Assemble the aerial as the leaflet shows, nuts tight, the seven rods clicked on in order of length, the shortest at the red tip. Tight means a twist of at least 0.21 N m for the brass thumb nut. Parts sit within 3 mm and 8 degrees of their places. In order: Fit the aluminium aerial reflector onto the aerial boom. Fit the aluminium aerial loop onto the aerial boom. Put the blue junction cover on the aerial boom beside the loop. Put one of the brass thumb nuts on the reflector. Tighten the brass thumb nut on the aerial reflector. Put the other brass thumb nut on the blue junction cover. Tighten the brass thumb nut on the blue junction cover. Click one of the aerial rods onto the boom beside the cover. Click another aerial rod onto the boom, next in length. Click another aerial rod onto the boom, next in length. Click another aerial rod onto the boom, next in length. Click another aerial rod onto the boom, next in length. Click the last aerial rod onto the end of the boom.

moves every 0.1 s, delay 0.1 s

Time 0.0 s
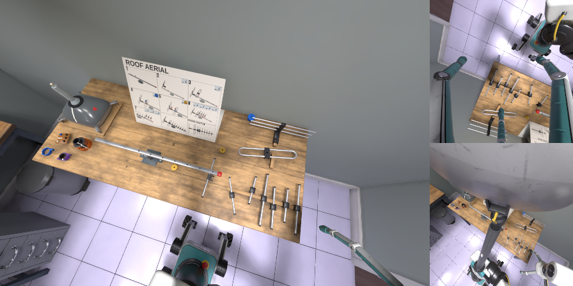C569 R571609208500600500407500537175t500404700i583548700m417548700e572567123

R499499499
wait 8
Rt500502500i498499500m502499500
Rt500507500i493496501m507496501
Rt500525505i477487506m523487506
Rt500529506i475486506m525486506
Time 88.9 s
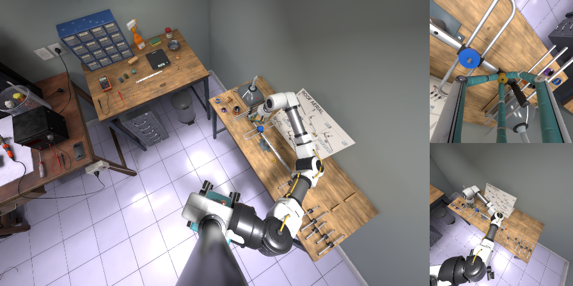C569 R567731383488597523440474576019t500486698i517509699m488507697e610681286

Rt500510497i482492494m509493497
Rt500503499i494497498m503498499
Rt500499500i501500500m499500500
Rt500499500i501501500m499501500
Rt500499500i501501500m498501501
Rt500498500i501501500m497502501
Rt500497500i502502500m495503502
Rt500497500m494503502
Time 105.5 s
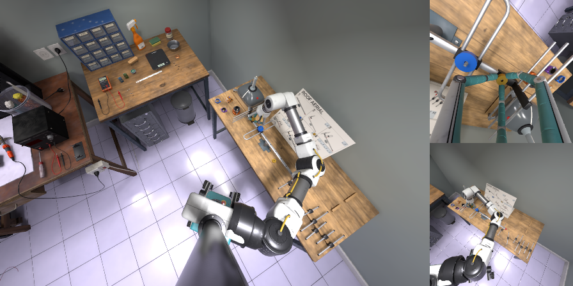C569 R566733382488597522445475580022t500484697i515509699m485510700e610679286

Rt500507499i490494497m511492496
Rt500501500i501500500m501500500
Rt500499500m499500500
Rt500499500i502501500m499501500
Rt500498500m499500500
Rt500498500i503501500m498501500
Rt500498499m498501499
hold
Rt500499501i501501500m498501500
Rt500498502i501501500
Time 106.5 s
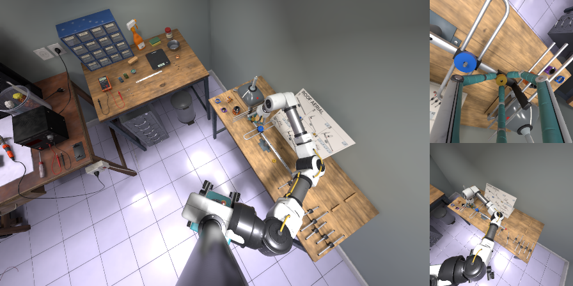C569 R566733382488597522445475580031t500480697i520511699m480512699e610679286

R499498499504489498500t500498502m499500500
R500498498510468495500t500498501
R500498497514449490500
R500498498514440486500t500499500
R499498499512437483500
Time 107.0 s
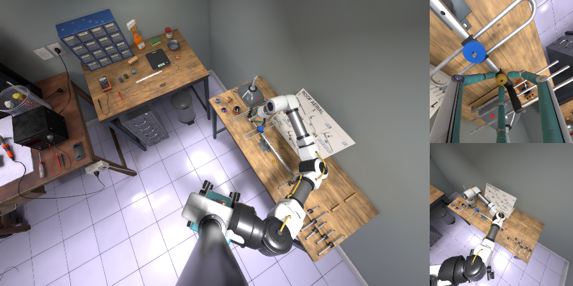C569 R566733382485595527416473548034t500477700i520512700m479512700e613680283

R498499500511437482500
R499499500511437481500
R499499499511437481500
R499498500511437481500
R498499499510437481500
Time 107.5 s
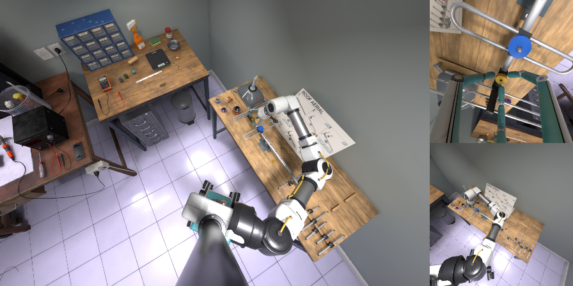C569 R566732382484595529412499453035t500476699i520512700m479512700e615677282

R499499499510437481500
R499499499511437481500
R499498500511437481500
R498499499511436481500
R498498499511436481500
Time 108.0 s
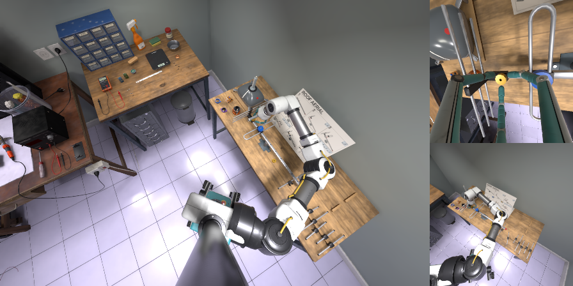C569 R566733382484595528492527404035t500476699i520512700m479512700e616674282

R499499499511437481500
R499498500511437481500
R499499500511437481500
R499499499511437481500
R499499499511437481500
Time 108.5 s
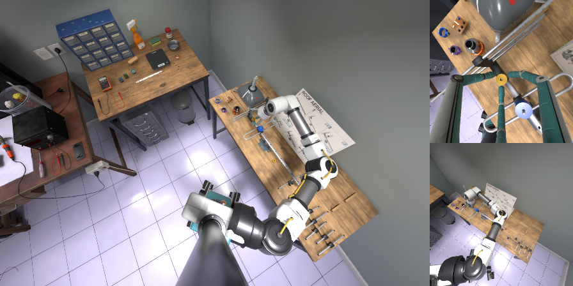C569 R566733382484595528581529448035t500476699i520512700m479512700e617671282

R499498499511437481500
R499499499510437480500
R499499499510437481500
R498499499510437481500
R499499500511437481500
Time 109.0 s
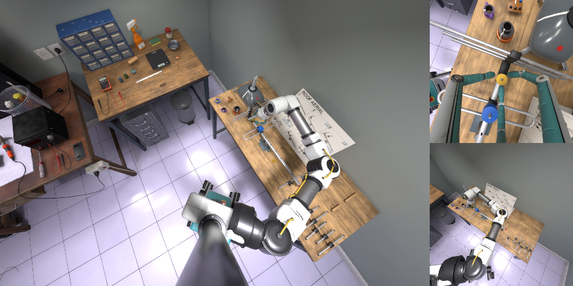C569 R566733382484595528590502543035t500476699i520512700m479512700e618669282

R499498500511436481500
R499498500508436481500
R498499501504437480500
R497500501501449483500
R497499501500469489500
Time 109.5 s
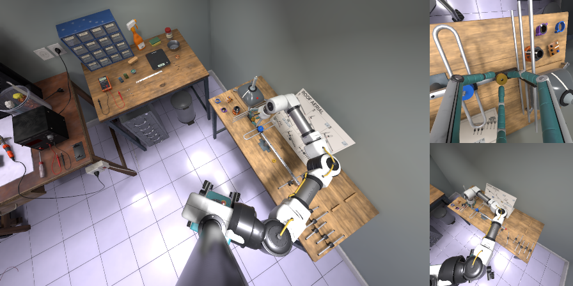C569 R566733382486596525513477596035t500476699i520512700m479512700e617667284

hold
R499499499
hold
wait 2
Rt500503500i498499500m502498500
Rt500505500i496498500m504497500
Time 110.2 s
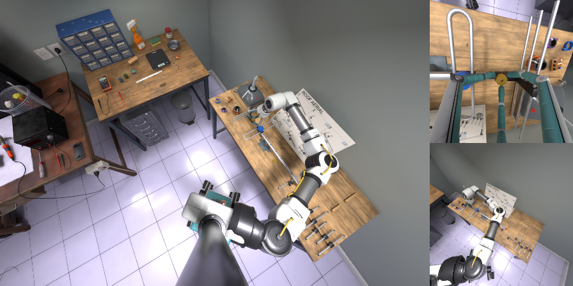C569 R566733382487597522494477597035t500476699i520512700m479512700e615665286

Rt500505500i496498500m504497500
Rt500505500i496498500m505498500
Rt500501500i496497500m505498500
Ri499499500m501500500
Rt500507498i492495497m509495497
Rt500514495i484491493m516490493
R499499499499504500500t500518494i479488491m522487491
R499499499497522505500t500511496i486492494m515491494
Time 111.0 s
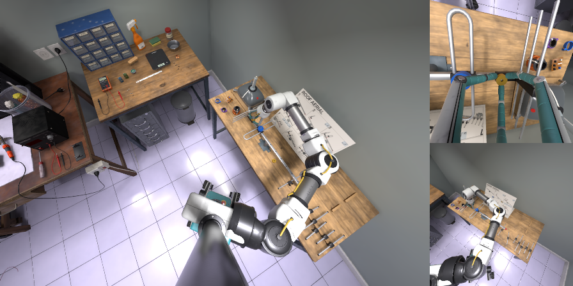C569 R566733382488597522494477597022t500483699i515509699m484509699e615665286

R499498500495543510500t500510497
R499498499493558513500i485492494
R498498499492563514500i484493495m513490495
R498498499492564514500
R498498499492565515500i483494494m511489496
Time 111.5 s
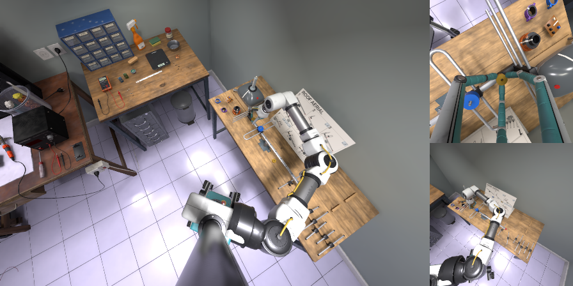C569 R566733382488597522562490578022t500483699i517508699m486510699e614666286

R498499499492565515500
R499499499492565515500
R499499499492564514500i482495494
R499499499492564514500
R498499499492565515500
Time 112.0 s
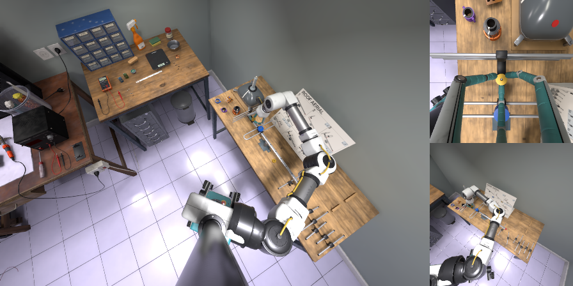C569 R566733382488597522598514490022t500482699i516508699m485509699e614668286

R498499499493565515500
R499499499493565515500t500513496i482495494m512489495
R499499499492564514500t500515495i481493493m514488494
R498499499492565515500t500517494i480492492m517487493
R498499499492565515500i480491493m519488493
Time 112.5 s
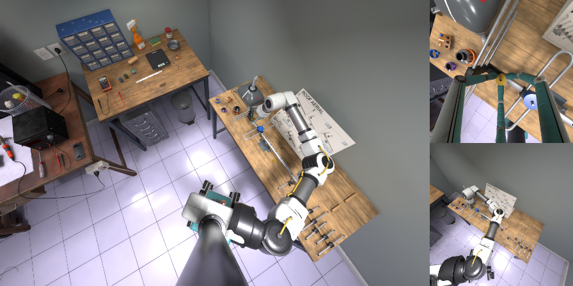C569 R566733382488597522540524411022t500482699i514509698m484507699e613670286

R498499499492565515500i481491494
R498499499492564515500i482490494m520488492
R498499499492564514500
R498499499492564514500
R498499499492565515500t500514496i486491496m518490493
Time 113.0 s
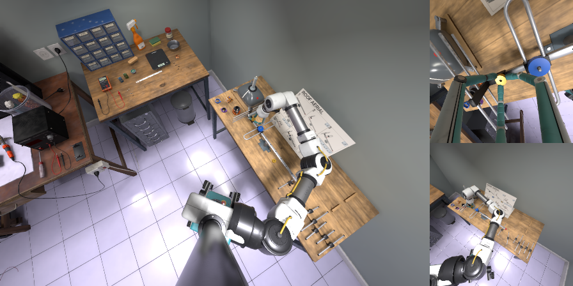C569 R566733382488597521442511419022t500483699i513509698m484507700e613672286

R498499499492565515500t500512496i488492496m516491493
R498499499492565515500t500514496i485490495m518489492
R498499499492564514500t500515495i483489494m520487491
R498499499493564514500t500516495i482489494m522487491
R498499499493565515500i481489493m521486490
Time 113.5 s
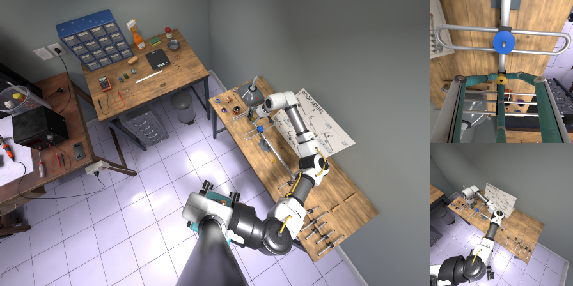C569 R566733382488597521401487505022t500483698i514509698m484509700e612675286

R498499499492565515500
R498499499492561514500
R498499500495542510500
R498499499498522505500
hold
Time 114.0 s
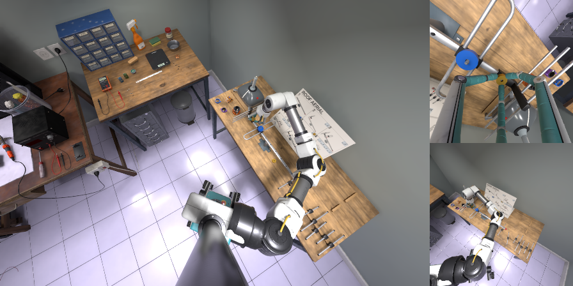C569 R566733382488597521443476578022t500484698i515509699m484509700e611678286

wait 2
Rt500511497i485491494m516489493
Rt500504499i495497498m505496498
Rt500499500i501500500m499500500
Rt500499500i501501500m499500500
R499499500t500498500i502501500m499501500
Rt500498500i502501500m499501500
Rt500497500i503502500m498502500
Rm498501500
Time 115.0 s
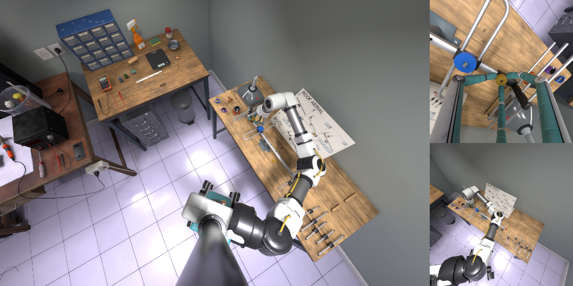C569 R566733382488597522445475580029t500480698i518511699m481511700e611678286

Ri502501500m498501500
Rt500499501i502500500
R499499499501496499500t500498501
R499499498507478497500i501500500
R500498498513458493500
R500498498515443488500t500499500
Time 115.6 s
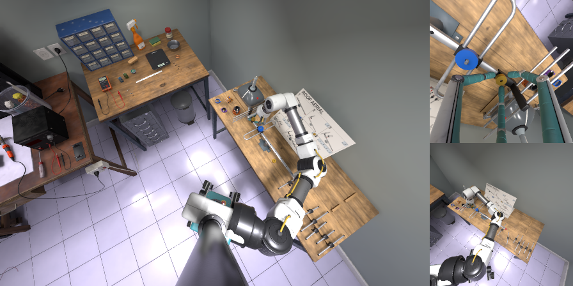C569 R566733382487596524434473570035t500477699i521512699m479512700e612678285

R499498498513438485500
R498499499511437482500
R499499500510437481500
R499498500511437481500
R499499500511437481500
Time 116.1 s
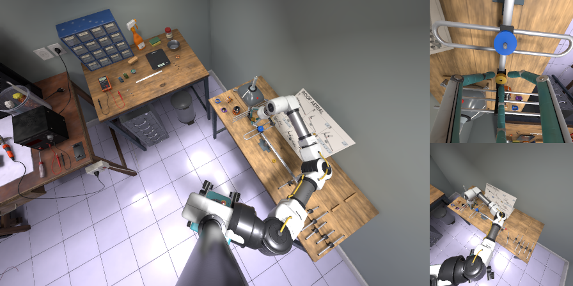C569 R566733382484595528402489481035t500476699i521512699m479512700e615677282

R499499499511437481500
R498499499511437481500
R498498499511437481500
R498499499510437481500
R499499499510437480500
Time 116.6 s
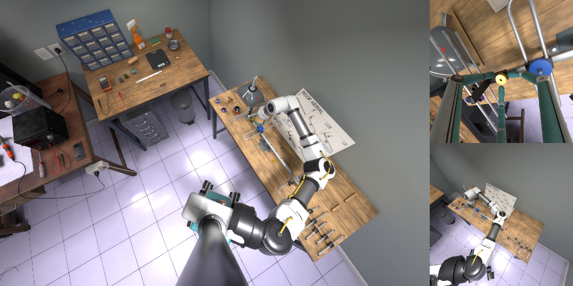C569 R566733382484595528463521410035t500476699i521512699m479512700e616674282

R499499500511437481500
R499498500511436481500
R499498499511436481500
R499499499511437481500
R498499499511437481500
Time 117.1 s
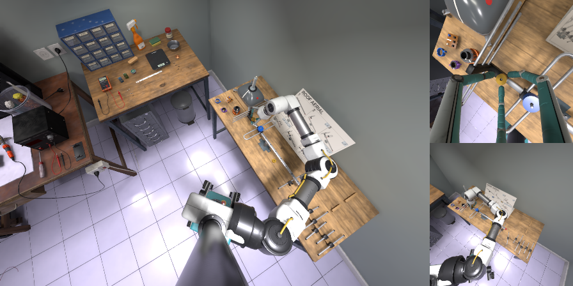C569 R566733382484595528560532426035t500476699i521512699m479512700e617671282

R499499499511437481500
R499499500510437481500
R499499499510437481500
R499498500510437481500
R499499499511437481500
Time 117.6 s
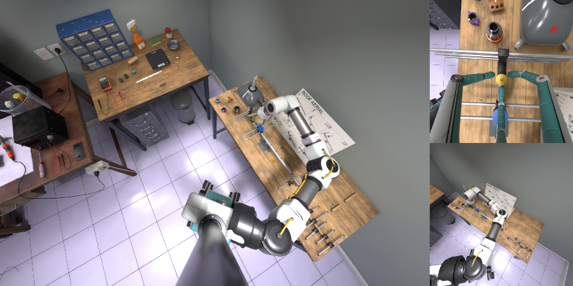C569 R566733382484595528598512515035t500476699i521512699m479512700e617669282

R499499499511437481500
R499499499511437481500
R499498500510436481500
R498499501506436480500
R497499501502440480500
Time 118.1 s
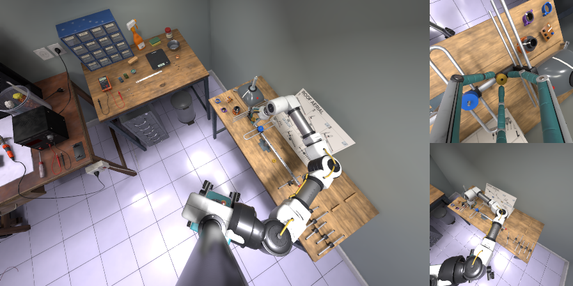C569 R566733382484595528541480589035t500476699i521512699m479512700e618667282

R497499501500459486500
R498499500499479493500
R499499499
R499499499500499499500
hold
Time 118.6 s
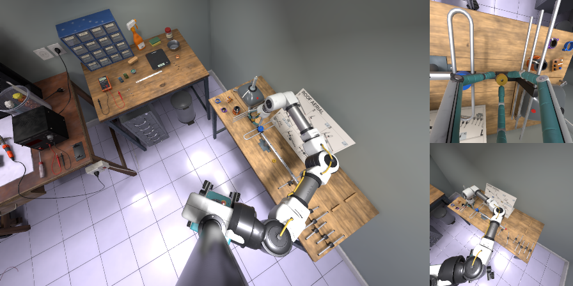C569 R566733382487597522494477597035t500476699i521512699m479512700e615665286

hold
Rt500503500i498499500m503498499
Rt500505500i496498500m505497499
Rt500505500i496498500m505497500
Rt500505500i496498500m504498500
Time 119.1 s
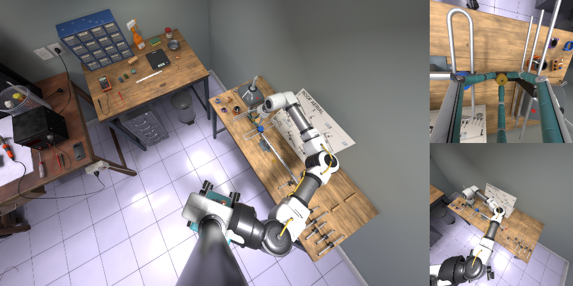C569 R566733382488597522494477597028t500480699i518510699m483510699e615665286

Rt500505500i496498500m499500500
Rt500501499i498499499m502499499
Rt500507497i491495496m510494496
Rt500511496i485491494m517490494
R498498500500504501500
R498498500497522505500m515492495
R498498499495543510500m514492495
